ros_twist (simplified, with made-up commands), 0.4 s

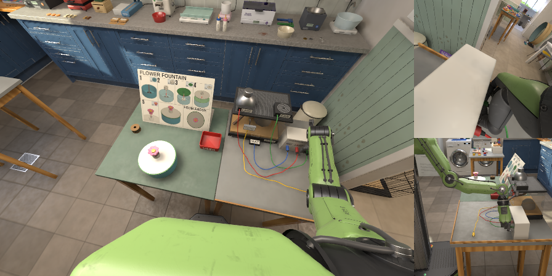R 524 -471 32, 14 20 -97, -16 -96 -22, 4, tips 15 34 106, 18 61 109, 7 45 63, -10 43 56. Base. Camera 120 6 743, 54 5 -84, 10 -100 0

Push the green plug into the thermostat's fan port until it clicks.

twist: {linear: {x: -0.014, y: -0.003, z: 0.021}, angular: {x: -0.02, y: 0.03, z: -0.01}}
gripper: {position: 0.011}
thumb: {thumb_x: 0.002, thumb_y: -0.010, thumb_z: 0.000}
index: {index_x: -0.003, index_y: 0.013, index_z: 0.000}
middle: {middle_x: 0.000, middle_y: -0.003, middle_z: 0.015}
ring: {ring_x: 0.000, ring_y: -0.003, ring_z: 0.013}
cmd_vel: {linear: {x: 0.000, y: 0.000}, angular: {z: 0.000}}
